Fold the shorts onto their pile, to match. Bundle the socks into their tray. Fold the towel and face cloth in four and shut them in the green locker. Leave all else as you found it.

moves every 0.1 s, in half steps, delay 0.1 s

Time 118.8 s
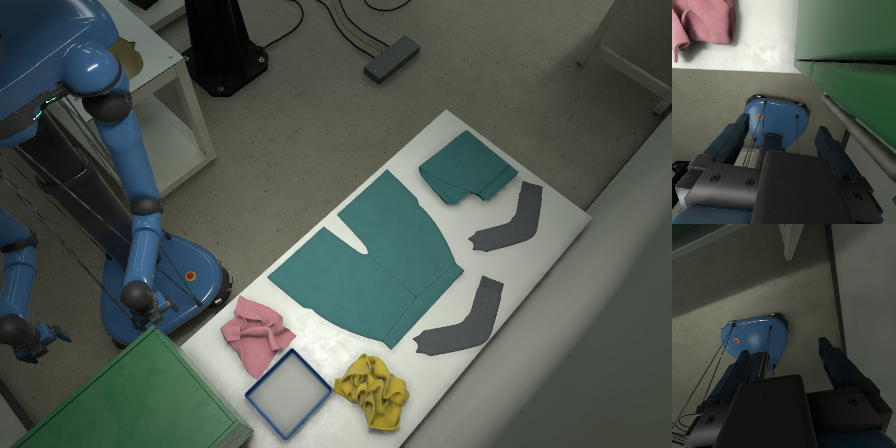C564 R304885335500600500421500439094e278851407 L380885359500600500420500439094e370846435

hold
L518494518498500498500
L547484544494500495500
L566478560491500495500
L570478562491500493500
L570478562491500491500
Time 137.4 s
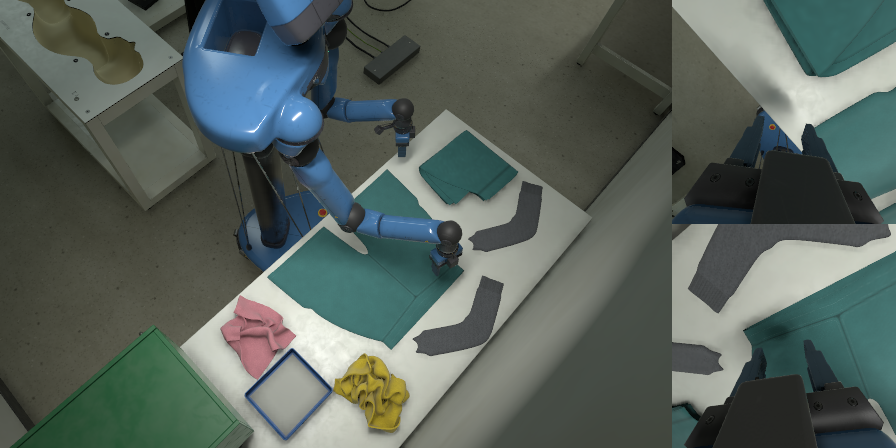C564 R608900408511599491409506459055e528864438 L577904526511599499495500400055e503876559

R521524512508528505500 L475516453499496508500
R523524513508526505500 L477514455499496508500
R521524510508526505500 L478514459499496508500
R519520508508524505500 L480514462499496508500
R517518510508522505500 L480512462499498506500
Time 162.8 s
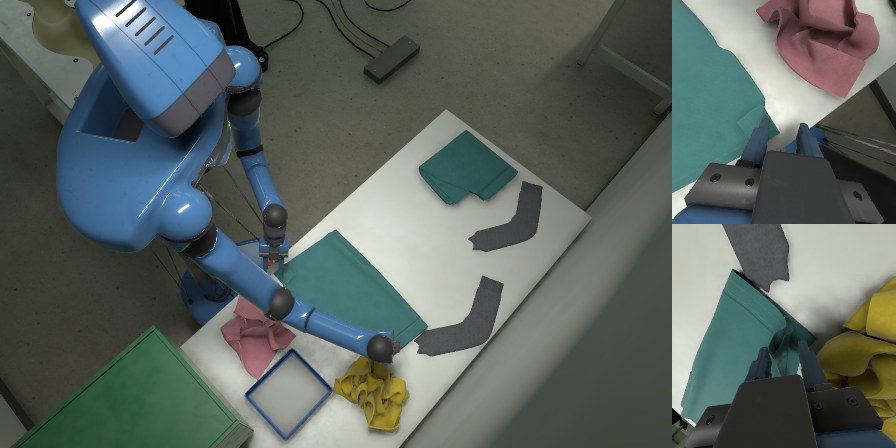C564 R558906345523594525496526404040e471855363 L462905406493588452400490498040e438870507

R498448500e502458498 L500448500e502460496
R500454500e502458498 L500454500e502460498
R500458500e502458498 L500458500e500460498
R500460500e502458500 L500460500e500460500
R500462500e500458500 L500462500e500460500
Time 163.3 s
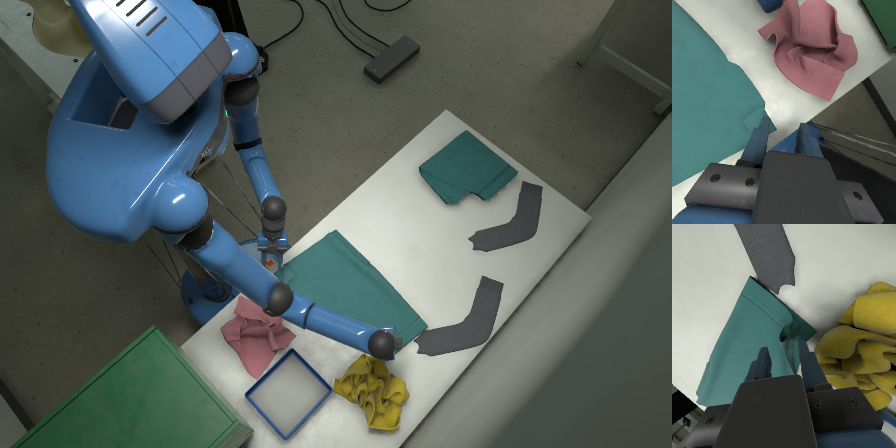C564 R558892344523594525496526404040e471844363 L462891406493588452400491498040e439858507

R500460500e500458500 L498462500e500460500
R500458500e500458500 L498460500e500460500
R500458500e500458500 L500458500e500460500
R500464500e500458500 L500462500e500460500
R500474500e500460500 L500474500e500460502
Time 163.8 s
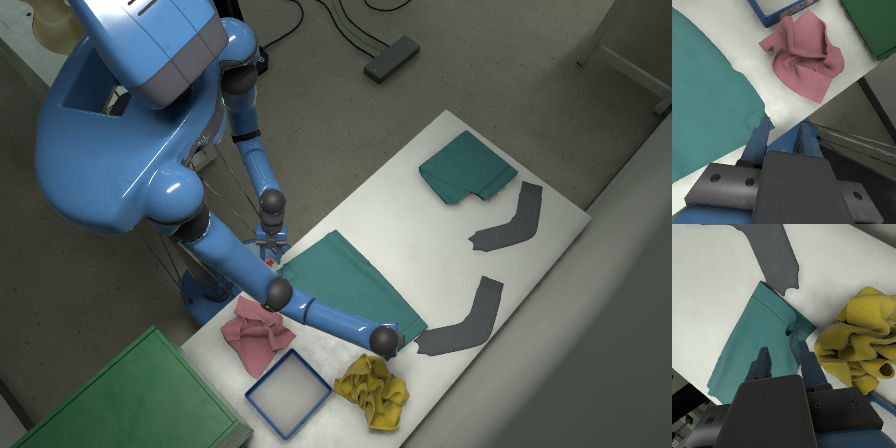C564 R558882344523594525496526404040e472832363 L462881406493588452400491498040e439847507

R500486500e500476500 L500488500e500476502
hold
hold
R500498500
hold
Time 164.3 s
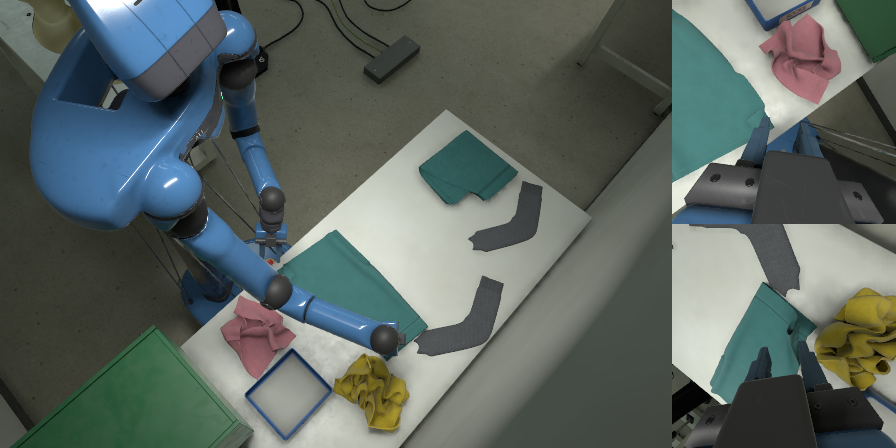C564 R558881344523594525496526404040e471829363 L462880406493588452400490498040e438844507

hold
B499503495
B498510485
B497518473
R499498506500500500500 B497525462
R499496508 B496532452
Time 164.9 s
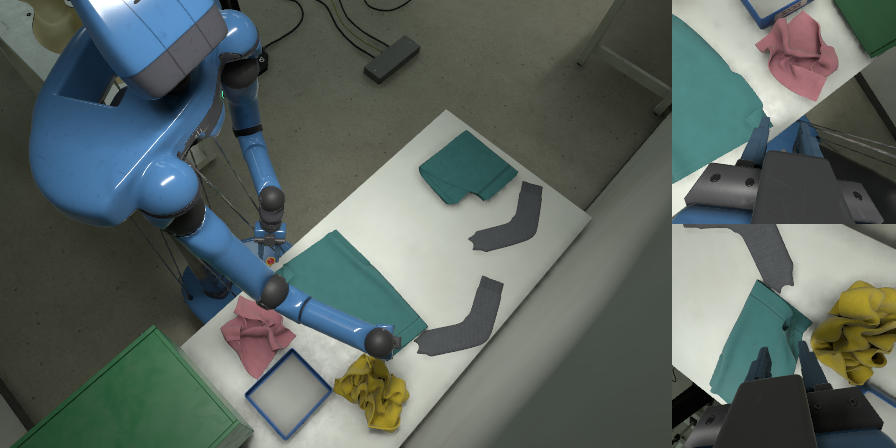C564 R552881341525594524490527404040e466829366 L460880408490588453401491504040e444844512

B495539443
B495544435
B495547430
B495549426
B495549425
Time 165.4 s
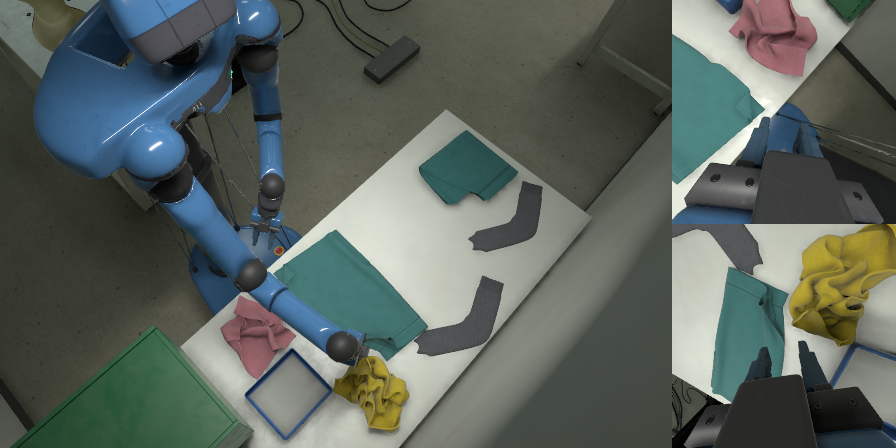C564 R524881335530594516465527410040e449830380 L453880423478588457405491530040e464844527

B495549425
B494547428
B495544434
L500500500 B495540440
B496534448
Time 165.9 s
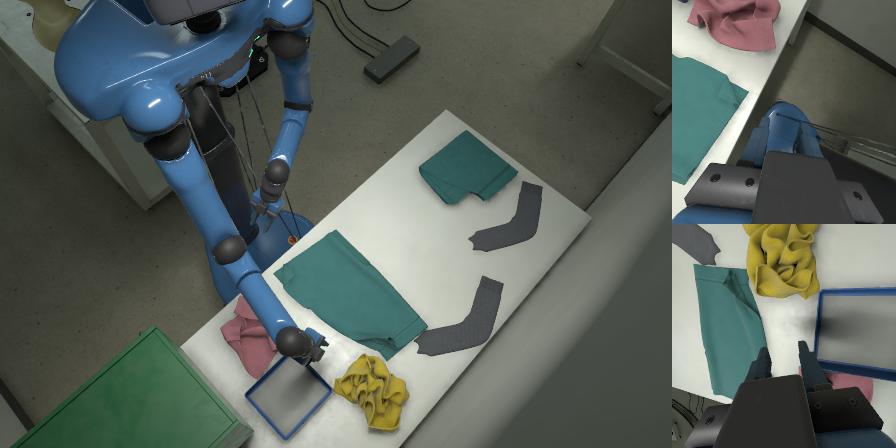C564 R496881335533594507443527422040e435830399 L451880439467588465416491554040e489844536

B496527458
R498502496 B497520470
B498512482
B499504493
hold
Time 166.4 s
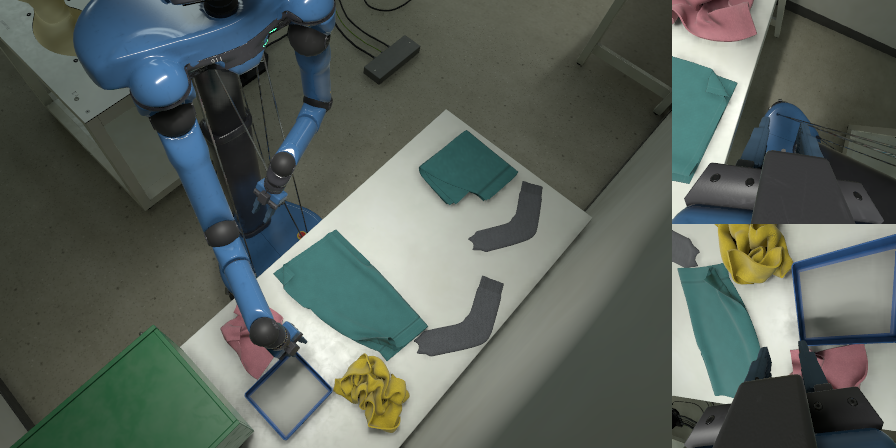C564 R486881337534594504435526429040e431830406 L452880445464587468422491562040e499844538

hold
hold
hold
hold
R503498508498492502530 L522498498500502498530
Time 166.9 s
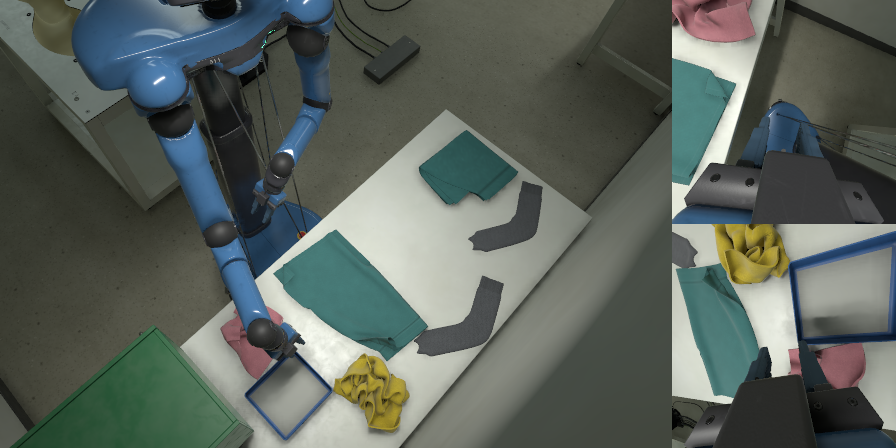C564 R485881336534594504435527429040e431829406 L451880445464588468422491562040e498844538

R502498514496484504500 L543498493503502494500
R502498518494480503500 L551498490503502492500
R502496518494478503500 L552498488503502492500
R504496519494478503500 L556498488503502492500
R504496521494478503500 L559498491503504490500
